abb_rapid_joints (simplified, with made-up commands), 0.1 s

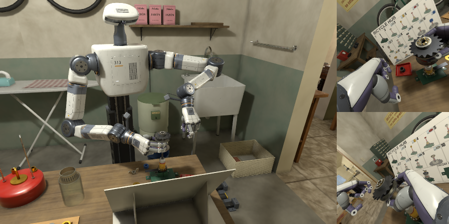R joints 3 16 -30 109 -145 25 -118, 506 36 957, 17 96 -23, 99 -17 2, 32, tips 13 20 124, 23 66 125, 5 67 125, -10 43 56, -22 42 51. L joints 82 57 -102 124 40 -58 74, 501 166 962, 0 -8 -100, -98 18 -2, 26, tips 16 -18 107, 16 -76 108, 7 -43 74, -10 -41 66, -22 -39 59. Torso joints 759. Base. Camera 1230 -329 1470, -81 44 -40, 47 88 1
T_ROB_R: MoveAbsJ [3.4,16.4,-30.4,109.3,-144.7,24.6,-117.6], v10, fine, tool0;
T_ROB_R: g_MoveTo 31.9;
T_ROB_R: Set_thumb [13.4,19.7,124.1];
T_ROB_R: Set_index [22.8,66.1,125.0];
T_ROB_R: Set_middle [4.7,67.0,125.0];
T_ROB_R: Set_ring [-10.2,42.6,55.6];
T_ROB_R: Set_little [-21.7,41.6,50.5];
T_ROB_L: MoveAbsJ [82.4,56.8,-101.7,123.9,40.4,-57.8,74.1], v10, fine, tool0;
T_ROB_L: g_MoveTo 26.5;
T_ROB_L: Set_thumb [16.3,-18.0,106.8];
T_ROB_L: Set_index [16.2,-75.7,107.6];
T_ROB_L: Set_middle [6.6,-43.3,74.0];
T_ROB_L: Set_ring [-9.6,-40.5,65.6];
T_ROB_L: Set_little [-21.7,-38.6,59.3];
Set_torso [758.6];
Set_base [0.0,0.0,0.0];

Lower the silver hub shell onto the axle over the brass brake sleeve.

T_ROB_R: MoveAbsJ [3.4,17.7,-32.4,105.9,-142.8,20.0,-119.1], v150, fine, tool0;
T_ROB_R: g_MoveTo 17.1;
T_ROB_R: Set_thumb [18.4,54.6,113.1];
T_ROB_R: Set_index [22.2,50.7,120.0];
T_ROB_R: Set_middle [4.9,46.4,115.1];
T_ROB_R: Set_ring [-10.3,42.9,55.3];
T_ROB_R: Set_little [-21.0,40.8,51.0];
T_ROB_L: MoveAbsJ [87.6,58.8,-104.3,124.3,45.1,-57.5,66.4], v300, fine, tool0;
T_ROB_L: Set_thumb [15.8,-18.0,107.1];
T_ROB_L: Set_index [16.3,-75.1,107.8];
T_ROB_L: Set_middle [6.6,-43.3,74.2];
T_ROB_L: Set_ring [-9.7,-40.7,65.7];
T_ROB_L: Set_little [-21.5,-38.6,59.3];
Set_torso [757.8];
Set_base [0.0,-0.2,0.0];
